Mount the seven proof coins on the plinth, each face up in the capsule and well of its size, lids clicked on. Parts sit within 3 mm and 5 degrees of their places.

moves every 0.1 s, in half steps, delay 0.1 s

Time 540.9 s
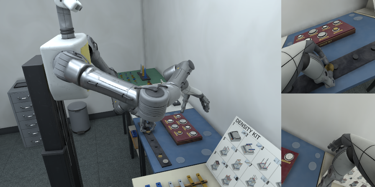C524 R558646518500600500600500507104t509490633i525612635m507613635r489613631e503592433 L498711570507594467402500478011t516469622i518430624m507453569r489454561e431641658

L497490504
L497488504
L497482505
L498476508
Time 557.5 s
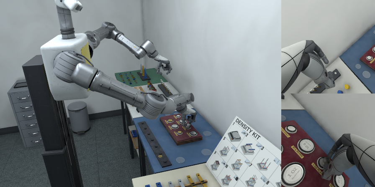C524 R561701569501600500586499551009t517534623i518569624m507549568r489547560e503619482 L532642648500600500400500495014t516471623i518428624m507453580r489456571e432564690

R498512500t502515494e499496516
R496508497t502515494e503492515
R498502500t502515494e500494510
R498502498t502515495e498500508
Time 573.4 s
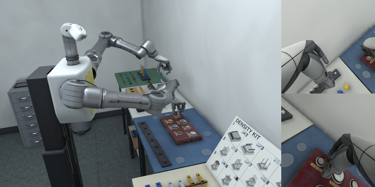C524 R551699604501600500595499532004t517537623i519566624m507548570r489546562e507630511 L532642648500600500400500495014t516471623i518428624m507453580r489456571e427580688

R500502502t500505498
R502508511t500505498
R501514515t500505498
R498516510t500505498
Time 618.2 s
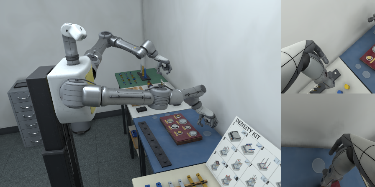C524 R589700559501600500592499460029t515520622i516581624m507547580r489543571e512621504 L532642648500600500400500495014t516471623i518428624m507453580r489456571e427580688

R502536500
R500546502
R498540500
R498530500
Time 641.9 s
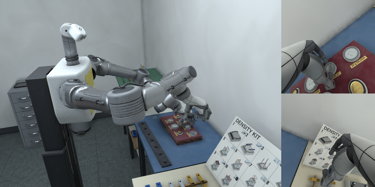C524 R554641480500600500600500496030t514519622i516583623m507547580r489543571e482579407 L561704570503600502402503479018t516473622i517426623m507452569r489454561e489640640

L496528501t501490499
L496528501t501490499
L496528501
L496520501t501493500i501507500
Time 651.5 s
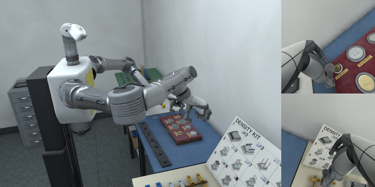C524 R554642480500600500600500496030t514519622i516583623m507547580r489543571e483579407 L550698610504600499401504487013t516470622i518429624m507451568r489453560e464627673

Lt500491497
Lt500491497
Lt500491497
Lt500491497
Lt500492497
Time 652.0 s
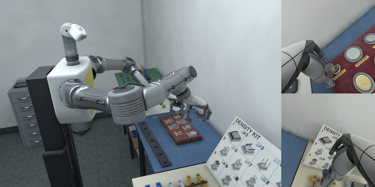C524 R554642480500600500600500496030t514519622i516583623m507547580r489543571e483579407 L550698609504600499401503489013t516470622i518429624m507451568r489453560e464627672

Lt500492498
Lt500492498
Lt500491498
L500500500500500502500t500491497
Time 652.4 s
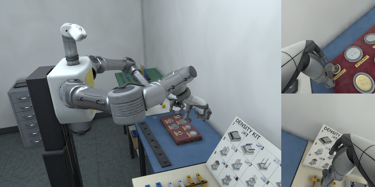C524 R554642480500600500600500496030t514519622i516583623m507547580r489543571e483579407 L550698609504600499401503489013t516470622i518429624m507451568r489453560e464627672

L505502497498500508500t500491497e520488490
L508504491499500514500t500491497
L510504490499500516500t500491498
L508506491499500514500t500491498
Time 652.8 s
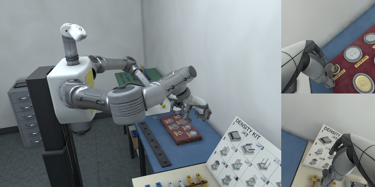C524 R554642480500600500600500496030t514519622i516583623m507547580r489543571e483579407 L551699608498600498401498489013t516470622i518429624m507451568r489453560e467625671

L503506495500500510500t500491497i502509496
L499508496t500491497
L498508498500500502500t500491497
L498508500t499492497
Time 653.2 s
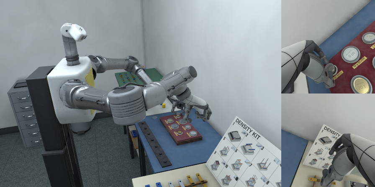C524 R554642480500600500600500496030t514519622i516583623m507547580r489543571e483579407 L552701607491600498401490489013t516470622i518429624m507451568r489453560e471625669

L498506500t499492498
Lt499491498
L496500501t500491498
L494500501501500496500t500491497
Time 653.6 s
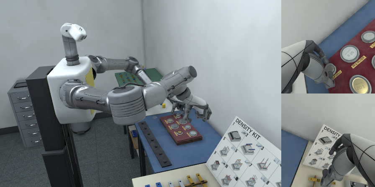C524 R554642480500600500600500496030t514519622i516583623m507547580r489543571e483579407 L552703607490599498401490489014t516470623i518429624m507451568r489453560e471626668

L492502500502500492500t500491497
L492504500501500486500t500491497
L492506500502500480500t500491497i501509497
L492506500502500480500t500491497
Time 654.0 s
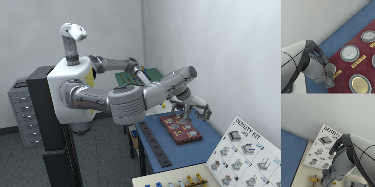C524 R554642480500600500600500496030t514519622i516583623m507547580r489543571e482579407 L551703607496600498401496489013t516470623i518429624m507451568r489453560e469628669

L494508499500500488500t500492497
L498506500501500494500t499492498
Lt499492498
Lt499492498
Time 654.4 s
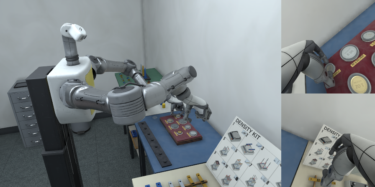C524 R554642480500600500600500496030t514519622i516583623m507547580r489543571e483579407 L551704607505600499401505489013t516469622i518428624m507451568r489453560e466632670

Lt499492498
Lt499492498
L498502500t499492498
L498508500t499492498
L498514500t499492498
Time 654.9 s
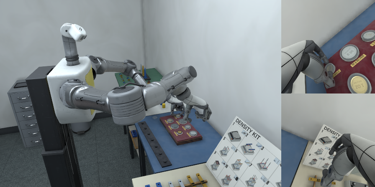C524 R554642480500600500600500496030t514519622i516583623m507547580r489543571e483579407 L551704607506600500401506489013t516470622i518428624m507451568r489453560e466632670

L498520502t499492498
L496524501t499491498
L496526501t499491498
L496528499
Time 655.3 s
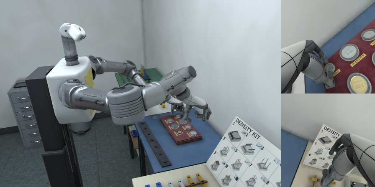C524 R554641480500600500600500496030t514519622i516583623m507547580r489543571e483579407 L551705607506600500401506489014t516470621i518428623m507451568r489453560e466633669

L496528499t501493499i501507498
L496524501
L496512501t501492499m500500501r500501501e502498498
L494498501
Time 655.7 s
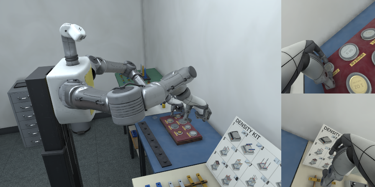C524 R554642480500600500600500496030t514519622i516583623m507547580r489543571e483579407 L551706607506600500401506489015t516471621i518428621m507451568r489453560e466634669

L496490501
L496488501
L496486499
L496488499t500494499i501507498m500500501
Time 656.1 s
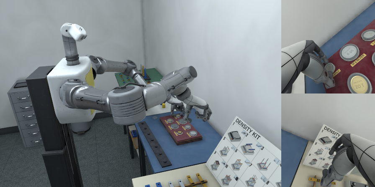C524 R554642480500600500600500496030t514519622i516583623m507547580r489543571e483579407 L551705607506600500401506489013t516470622i518428623m507451569r489454561e466632670

Lt500495499m500501502r500500502
Lt500494499i501508498
hold
hold
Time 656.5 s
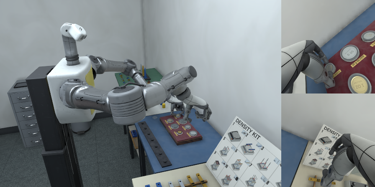C524 R554642480500600500600500496030t514519622i516583623m507547580r489543571e483579407 L551704607506600500401506489013t516469623i518429624m507452570r489454563e466631670

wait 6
L498504502
L498506502
L496506501
hold
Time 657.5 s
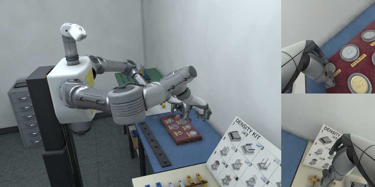C524 R554642480500600500600500496030t514519622i516583623m507547580r489543571e483579407 L551704607506600500401506489013t516469623i518429624m507452570r489454563e466632670

L496502499t500493498i501508497m500499499r500500499
hold
hold
L498500500t500497499i501504498
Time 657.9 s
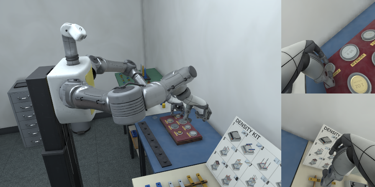C524 R554642480500600500600500496030t514519622i516583623m507547580r489543571e483579407 L551705607506600500401506489013t516469622i518428624m507452570r489454562e466632670

L498498500t500500501i500501500m500501501r500500501
L496492501t500501500i500499500
L494484501
L485472505t500502500i500498500
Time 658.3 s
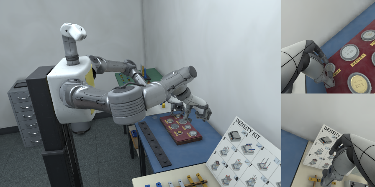C524 R554642480500600500600500496030t514519622i516583623m507547580r489543571e483579407 L551704607505600500401505489013t516469623i518428624m507452570r489454563e466632670

L467462510500504500500t500503500
L435464520500510500500t500504500i500498500m500500504r500501504e460462539
L406476530500514502500m500500506r500501505e439454551
L391490538500516502500t500501500m500500507r500501505
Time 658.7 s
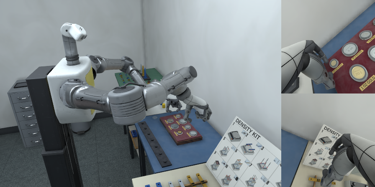C524 R554642480500600500600500496030t514519622i516583623m507547580r489543571e483579407 L542698610506600500400506493017t516473622i518426624m507453573r489455565e461627675

L387502537499516504500m500500505r500501504
L393512536501516504500m500500504r500501503
L404516532502514502500
L428516524500512502500r500500501
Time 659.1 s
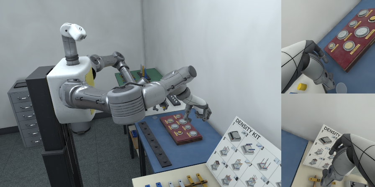C524 R554641481500600500600500496030t514519622i516583623m507547580r489543571e483579407 L520698617504600500400504504018t516473622i518425624m507453579r489456570e444620685

L450510515500508502500r500500501
L472506507
L483502503500502502500
hold
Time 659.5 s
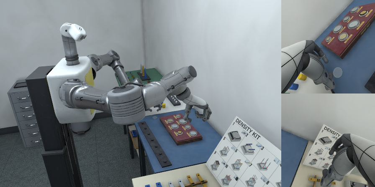C524 R554642481500600500600500496030t514519622i516583623m507547580r489543571e483579407 L511700620504600500400504509018t516473622i518425624m507453580r489456571e434617688

L496500501
hold
hold
hold
L501518494
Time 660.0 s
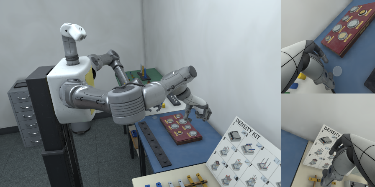C524 R554642481500600500600500496030t514519622i516583623m507547580r489543571e483579407 L510701620503600499400503510018t516473622i518425624m507453580r489456571e434616689

L504538491e516528493
L502546492
L501540494
L498530498
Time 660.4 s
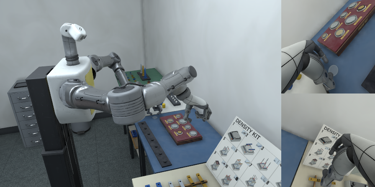C524 R554642481500600500600500496030t514519622i516583623m507547580r489543571e483579407 L511708619503600500400503509018t516473622i518425624m507453580r489456571e436621687

L498520498
L500512500
hold
L498502500
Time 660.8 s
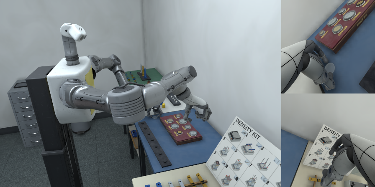C524 R554641481500600500600500496030t514519622i516583623m507547580r489543571e483579407 L511712619503600499400503509018t516473622i518425624m507453580r489456571e436625686

hold
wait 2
Lt501496500i500504500
L498498498t501495500i500506500
Lt501495500
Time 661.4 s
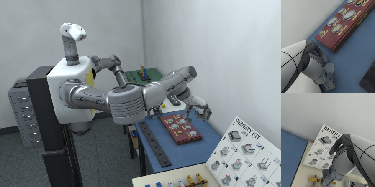C524 R554642481500600500600500496030t514519622i516583623m507547580r489543571e483579407 L511713619503600499400503509017t516473622i518426624m507453580r489456571e436626686

Lt500498499i500502499
Lt500495498i501505497m500500498r500500498
Lt500494498m500500496r500500497
Li501506498r500500497
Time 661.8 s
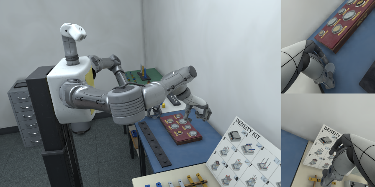C524 R554642481500600500600500496030t514519622i516583623m507547580r489543571e483579407 L511712619503600499400503509015t516471623i517428624m507453580r489456571e436626686

Lt501493498i501507498m500500497r500500497
Lt500492498i501508498m500500497r500500497
Lt500493498i501507498m500500497r500500497
Lt501495499i501505499m500500497r500499497
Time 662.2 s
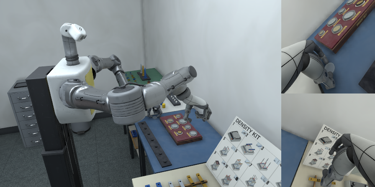C524 R554642481500600500600500496030t514519622i516583623m507547580r489543571e483579407 L511712619503600499400503509015t516471622i518428624m507453575r489456567e436626686

L498498500m500500497
hold
L498496500
hold
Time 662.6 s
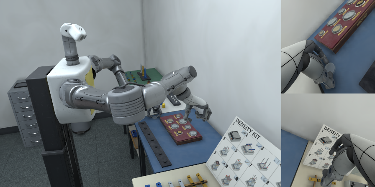C524 R554642481500600500600500496030t514519622i516583623m507547580r489543571e483579407 L511712619503600499400503509015t516471623i518428624m507452571r489455564e436626686

L498494500
L498494500
L498490500
L498488498
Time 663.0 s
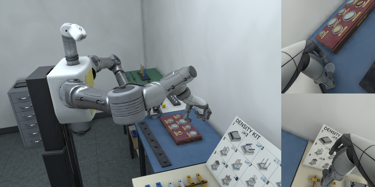C524 R554642481500600500600500496030t514519622i516583623m507547580r489543571e483579407 L511712619503600499400503509015t516471623i518428624m507452571r489455564e436625686

L498482498
L498478500
L499470496
L502462488
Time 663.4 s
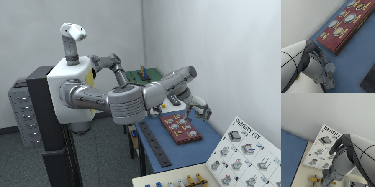C524 R554642481500600500600500496030t514519622i516583623m507547580r489543571e483579407 L511709618503600499401503510015t516471623i518428624m507452571r489455564e436623687

L513454474
L526450452
L538454430e571512473
L545466415e587524460
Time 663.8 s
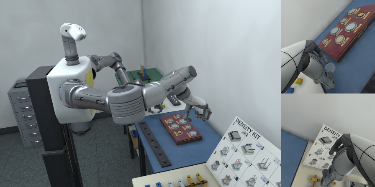C524 R554641481500600500600500496030t514519622i516583623m507547580r489543571e483579407 L514700613503600499400503509015t516471623i518428624m507453571r489455564e440621686

L551480406e596536448
L552488402i501505498m500500501e596542439
L554494403e590542434
L552498404498500500500t501494499e586538427
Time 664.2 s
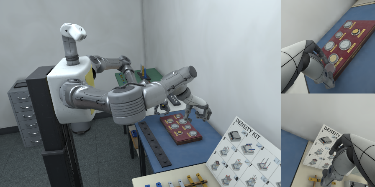C524 R554642480500600500600500496030t514519622i516583623m507547580r489543571e483579407 L524696595503600499400503509015t516471623i518428624m507453571r489455564e458627676

L552504404m500500499r500499499e581536422
L552506404i501506497e575534417
L551506408t501493498i501507497m500499498r500499498e567528417
L547508416498500498500t501492498i501508497m500499498r500499498e556526421
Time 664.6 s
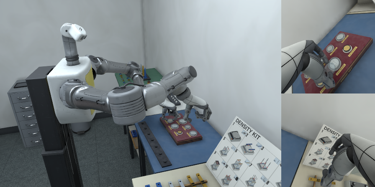C524 R554642480500600500600500496030t514519622i516583623m507547580r489543571e483579407 L536696575502600499400502509015t516471623i518428624m507452571r489454563e475635661

L537508434t501491497i501509497m500499498e543518437
L523504456m500500498r500500499
L513502476r500500499
L507500487
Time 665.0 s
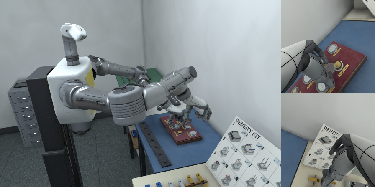C524 R554642480500600500600500496030t514519622i516583623m507547580r489543571e483579407 L544698561502600498400503509015t516471623i518428624m507451569r489454561e485638647

L503500495
Lt501493498i501507497
Lt501495499i500505498m500500501r500500501
L498498502m500500502r500501502
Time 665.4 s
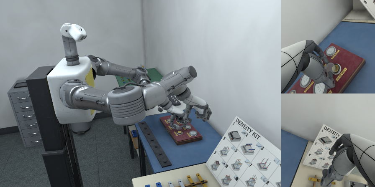C524 R554642480500600500600500496030t514519622i516583623m507547580r489543571e482579407 L545699559503600498400503509015t516471623i518428624m507452568r489454561e486639645

Lm500501503
Lr500501502
hold
hold
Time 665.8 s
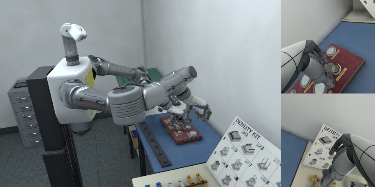C524 R554642480500600500600500496030t514519622i516583623m507547580r489543571e482579407 L545699559503600498400503509015t516471623i517428624m507453571r489455563e486639645

L500500498501500506500
L505502495502500513500
L508502491503500515500m500500501r500500501
L508504489503500515500
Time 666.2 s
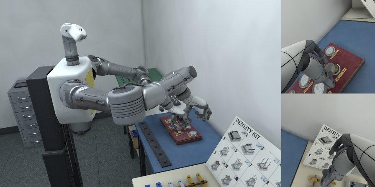C524 R554642480500600500600500496030t514519622i516583623m507547580r489543571e483579407 L546699558497600499400498509015t516471623i517428624m507453571r489455563e487638644

L504506491502500513500
L503508496500500510500
L498510500
L498510502
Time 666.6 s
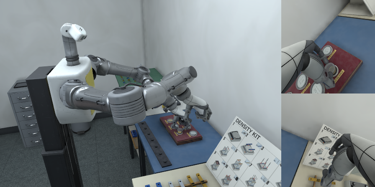C524 R554642480500600500600500496030t514519622i516583623m507547580r489543571e483579407 L547701556489599500401489509015t516471623i517428624m507453572r489455564e490636641

L496508501
hold
L496502501
L494500501
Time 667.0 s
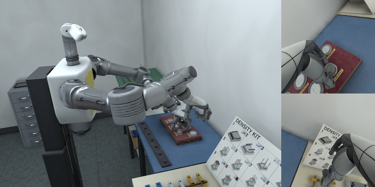C524 R554642480500600500600500496030t514519622i516583623m507547580r489543571e482579407 L547702556489599500401489509015t516471623i517428624m507453572r489455564e490637640

L494502501499500496500
L494502501500500490500
L493504503499500484500
L493504503498500479500
